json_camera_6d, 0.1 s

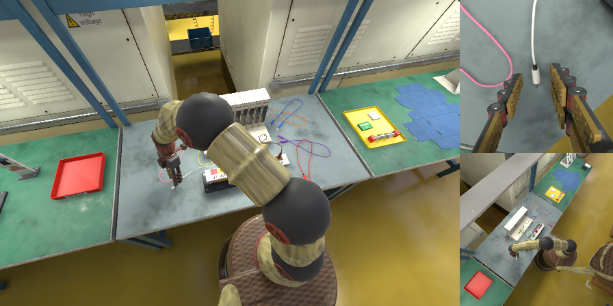R -272 122 922, -7 68 73, 75 51 -41, 39. Base. Camera 921, 0 -52 -86
{"arm": {"position": [-0.272, 0.122, 0.922], "rotation": [0.653, -0.524, 0.547, 0.755, 0.512, -0.410], "gripper": 0.039}, "base": [0.000, 0.000, 0.000]}

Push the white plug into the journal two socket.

{"arm": {"position": [-0.273, 0.125, 0.925], "rotation": [0.646, -0.529, 0.550, 0.760, 0.506, -0.407], "gripper": 0.039}, "base": [0.000, 0.000, 0.000]}
